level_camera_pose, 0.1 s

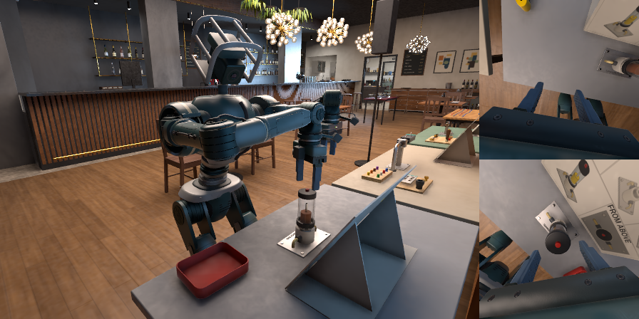R 202 303 768, 0 100 -1, 34 -1 -94, 76. L 337 279 997, 0 100 0, -71 0 -70, 60. Base. Camera 512, -1 29 96, 100 2 0
R551576442500600499534499406076 L584570499500600500429500430060 B500500500

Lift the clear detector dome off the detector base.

R551583443501600500535499406076
